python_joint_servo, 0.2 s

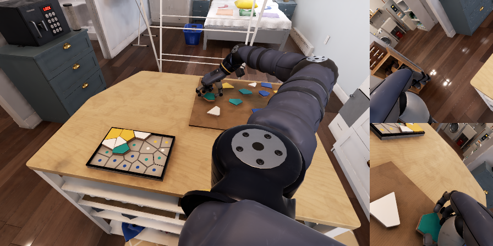R joints 84 105 -99 66 134 -68 -80, 307 -695 26, 0 0 -100, 88 48 0, 28, tips 17 18 107, 16 77 108, 6 45 64, -10 42 57, -22 42 52. L joints 94 12 -69 82 56 -97 63, 610 -9 232, 0 0 -100, -100 0 0, 96, tips 15 12 123, 21 -106 124, 4 -106 125, -13 -107 122, -28 -104 102. Torso joints 635. Base. Head -61 44. Camera 90 -73 496, 35 -63 -70, -88 -48 0
right.servo_j([1.472, 1.838, -1.720, 1.158, 2.344, -1.180, -1.399])
right.gripper.move(0.028)
right.move_thumb(0.017, 0.018, 0.107)
right.move_index(0.016, 0.077, 0.108)
right.move_middle(0.006, 0.045, 0.064)
right.move_ring(-0.010, 0.042, 0.057)
right.move_little(-0.022, 0.042, 0.052)
left.servo_j([1.641, 0.202, -1.211, 1.438, 0.972, -1.695, 1.095])
left.gripper.move(0.096)
left.move_thumb(0.015, 0.012, 0.123)
left.move_index(0.021, -0.106, 0.124)
left.move_middle(0.004, -0.106, 0.125)
left.move_ring(-0.013, -0.107, 0.122)
left.move_little(-0.028, -0.104, 0.102)
torso.move(0.635)
base.move(0.000, 0.000, 0.000)
head.move(-1.067, 0.772)

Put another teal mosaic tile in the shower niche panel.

right.servo_j([1.457, 1.874, -1.660, 1.261, 2.293, -1.161, -1.306])
right.gripper.move(0.013)
right.move_thumb(0.016, 0.026, 0.105)
right.move_index(0.017, 0.067, 0.106)
right.move_middle(0.006, 0.045, 0.062)
right.move_ring(-0.010, 0.043, 0.056)
head.move(-1.065, 0.772)
